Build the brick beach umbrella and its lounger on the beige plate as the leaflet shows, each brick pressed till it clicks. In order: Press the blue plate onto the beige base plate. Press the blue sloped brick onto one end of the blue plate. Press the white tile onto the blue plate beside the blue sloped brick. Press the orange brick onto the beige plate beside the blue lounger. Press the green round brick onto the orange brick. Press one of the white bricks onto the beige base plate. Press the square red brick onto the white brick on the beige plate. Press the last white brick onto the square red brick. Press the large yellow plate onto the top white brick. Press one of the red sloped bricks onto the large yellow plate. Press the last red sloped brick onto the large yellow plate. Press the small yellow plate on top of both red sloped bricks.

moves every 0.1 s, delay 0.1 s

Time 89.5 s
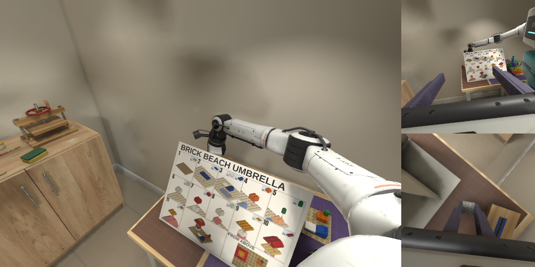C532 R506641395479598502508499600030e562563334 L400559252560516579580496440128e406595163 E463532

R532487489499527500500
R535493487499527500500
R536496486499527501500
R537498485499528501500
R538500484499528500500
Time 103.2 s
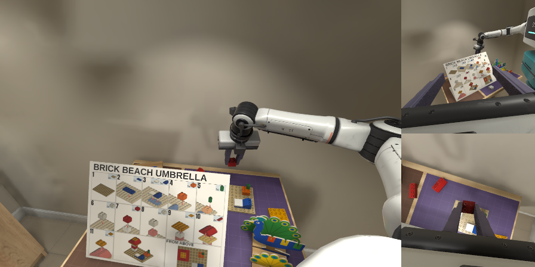C532 R530618384501594535600500497031e594551324 L400559252560516579580496440128e406595163 E463532

R490538487499510500500
R496536495500505500500
R498528499
R500519500
R500511500
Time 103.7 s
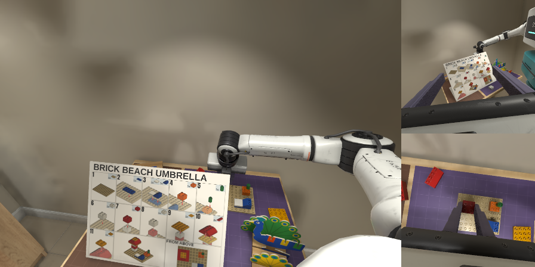C532 R524637378507594533598499482031e588559326 L400559252560516579580496440128e406595163 E463532

R500506500
hold
hold
hold
R499501499
R498503498
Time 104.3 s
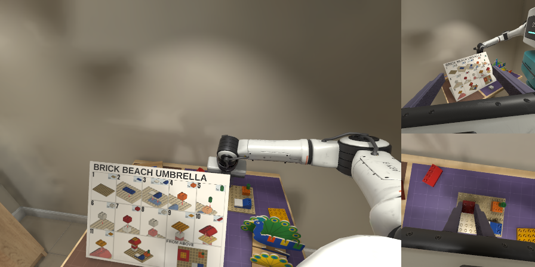C532 R524640378506594533598500482031e587560326 L400559252560516579580496440128e406595163 E463532

R497504497
R498504497
R499505498
R499505500
R500505500
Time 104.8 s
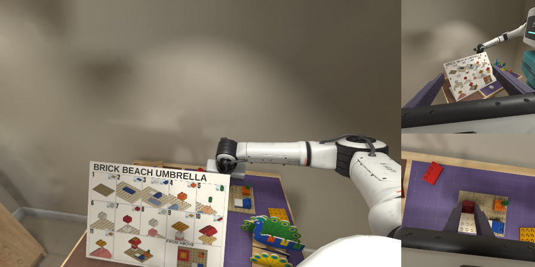C532 R523642377506594533598500482031e587561326 L400559252560516579580496440128e406595163 E463532

R500504500
R500503501
R500501502
R499501501
R498501499
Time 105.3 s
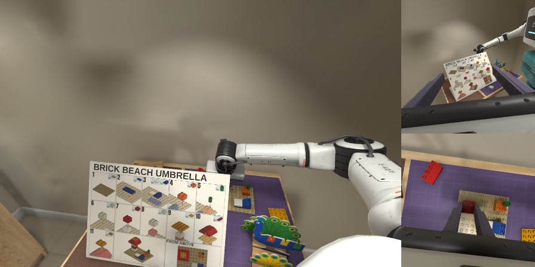C532 R523644377506594533598500482031e586562326 L400559252560516579580496440128e406595163 E463532

R500501498
R503502498
R503504499
R502507499
R502510499499500499500
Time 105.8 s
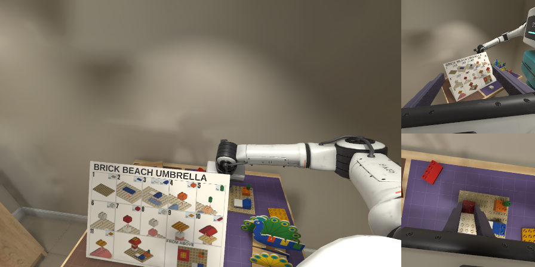C532 R523644377506594534598500482031e587562326 L400559252560516579580496440128e406595163 E463532

R502512499498499499500
hold
hold
R502505499
R501501500499500500500
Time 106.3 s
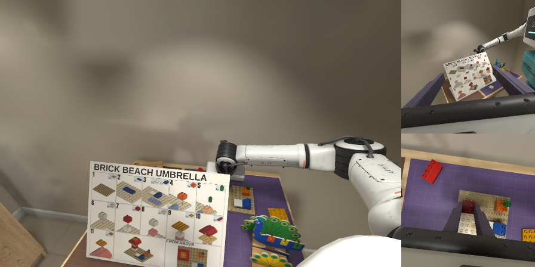C532 R523645377506594534599500483031e586562326 L400559252560516579580496440128e406595163 E463532

R501500500
hold
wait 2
R500500500500500500510
R500500500500500500509
hold
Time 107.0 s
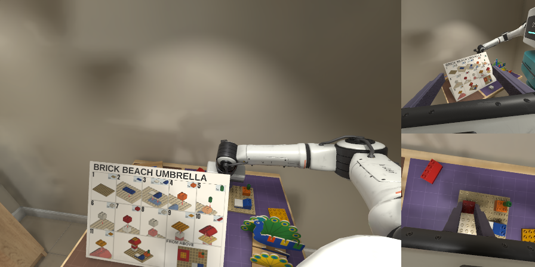C532 R523644377506594533599500483031e587562325 L400559252560516579580496440128e406595163 E463532

hold
R500495500
R500487500
R499475500
R499463500500499500500
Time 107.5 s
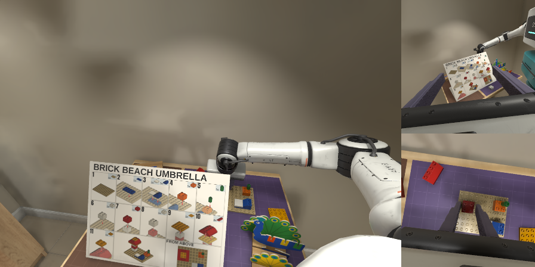C532 R523641376506594533599500483040e587561325 L400559252560516579580496440128e406595163 E463532

R498452498500497500500e506480502
R496445495500495500500e507480501
R494442491500494500500e504483501
R491442487500493500500
R487443483500491500500
